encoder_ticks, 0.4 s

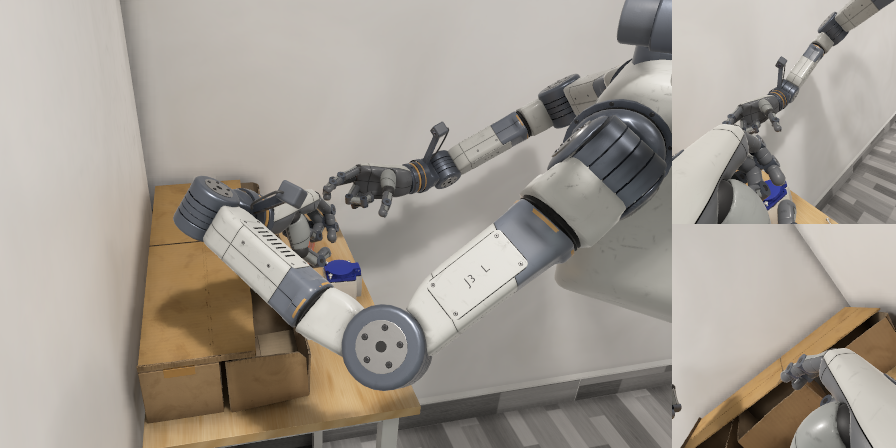R joints 55 51 -93 83 -151 -36 -69, 469 -50 137, -13 98 -17, 97 16 16, 91, tips 15 -6 124, 23 99 125, 6 100 125, -10 40 66, -21 39 59. L joints 34 40 -14 83 107 -102 -42, 383 164 173, -38 -39 -84, -27 91 -30, 6, tips 18 -32 106, 18 -62 108, 6 -43 74, -10 -40 66, -21 -39 60. Torso joints 541. Camera -1 770 620, 46 -74 -49, -84 -54 2
2678,2623,993,2990,327,1639,1260,91,15,-6,124,23,99,125,6,100,125,-10,40,66,-21,39,59,2435,2498,1890,2997,3262,889,1567,6,18,-32,106,18,-62,108,6,-43,74,-10,-40,66,-21,-39,60,541

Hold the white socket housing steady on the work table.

2899,2460,701,2811,252,1529,1318,91,15,-6,124,23,99,125,6,100,125,-10,40,66,-21,39,60,2587,2439,1597,2918,3253,863,1331,6,17,-32,106,18,-62,108,6,-43,74,-10,-40,66,-21,-39,60,541
